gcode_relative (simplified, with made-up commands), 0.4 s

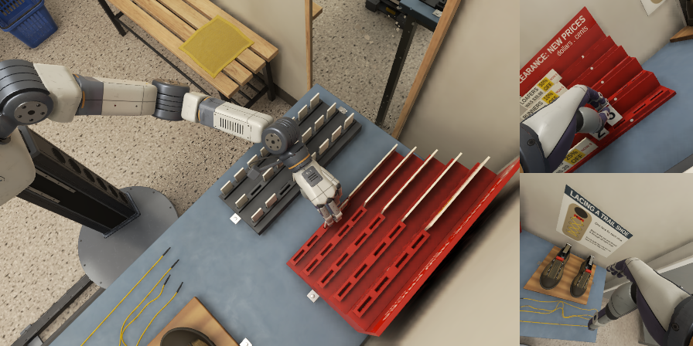R 498 6 506, 0 0 -100, 100 0 0, 96, tips 15 -12 123, 21 106 124, 4 106 125, -13 107 122, -28 104 102. L 528 611 70, 42 2 -91, -90 -4 -42, 0, tips 19 -61 114, 22 -73 128, 3 -69 128, -9 -33 67, -20 -33 62. Base. Camera 713 439 990, -37 10 -92, 55 82 -13

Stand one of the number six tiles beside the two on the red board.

T2 G91 G1 X0.0 Y0.3 Z-3.2 A0.4 B0.6 C0.0 S0.0
